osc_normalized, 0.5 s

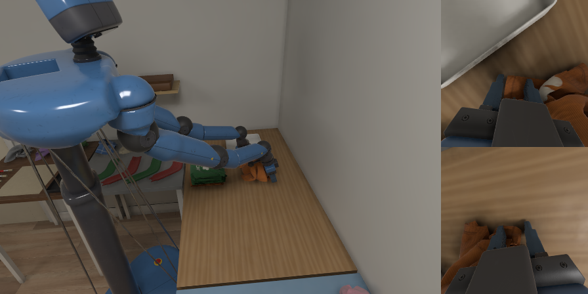R 733 -106 20, 34 -1 -94, -45 -88 -15, 38. L 715 88 17, 26 2 -97, 28 -96 6, 41. Camera -58 -892 895, 44 73 -53, 84 -54 -5

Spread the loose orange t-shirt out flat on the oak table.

[0.000, 0.000, -0.003, -0.004, -0.002, 0.000, 0.26, -0.003, 0.001, -0.002, 0.000, 0.000, 0.000, 0.23]
